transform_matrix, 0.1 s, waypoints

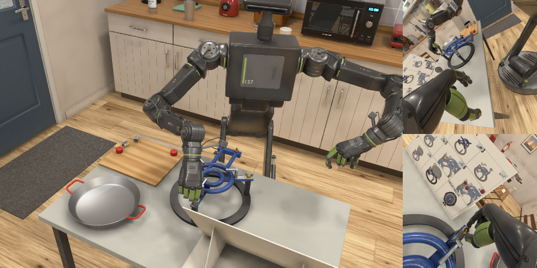R 583 -219 120, 1 0 -100, 100 7 1, 5, tips 12 32 124, 15 62 125, 6 43 75, -10 40 66, -21 39 60. L 396 298 165, -5 -1 -100, -1 100 -1, 66, tips 15 -6 124, 23 -87 125, 6 -87 125, -10 -40 66, -22 -39 60. Base. Camera 1455 -161 967, -83 -5 -56, -8 100 3
right matrix: -0.068 0.998 0.008 0.583 0.998 0.068 0.001 -0.219 0.001 0.008 -1.000 0.120; gripper: 0.005; thumb: 0.012 0.032 0.124; index: 0.015 0.062 0.125; middle: 0.006 0.043 0.075; ring: -0.010 0.040 0.066; little: -0.021 0.039 0.060
left matrix: -0.999 -0.008 -0.045 0.396 -0.008 1.000 -0.007 0.298 0.045 -0.007 -0.999 0.165; gripper: 0.066; thumb: 0.015 -0.006 0.124; index: 0.023 -0.087 0.125; middle: 0.006 -0.087 0.125; ring: -0.010 -0.040 0.066; little: -0.022 -0.039 0.060
base: 0.000 0.000 0.000

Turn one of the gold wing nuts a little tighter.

right matrix: 0.088 0.996 0.005 0.582 0.996 -0.087 -0.002 -0.217 -0.001 0.005 -1.000 0.120; gripper: 0.000; thumb: 0.018 0.036 0.123; index: 0.015 0.058 0.125; middle: 0.006 0.044 0.075
left matrix: -0.999 -0.017 -0.044 0.396 -0.017 1.000 -0.009 0.299 0.044 -0.008 -0.999 0.165; thumb: 0.014 -0.006 0.124; index: 0.024 -0.088 0.126; middle: 0.006 -0.088 0.125; ring: -0.010 -0.040 0.065; little: -0.021 -0.039 0.059
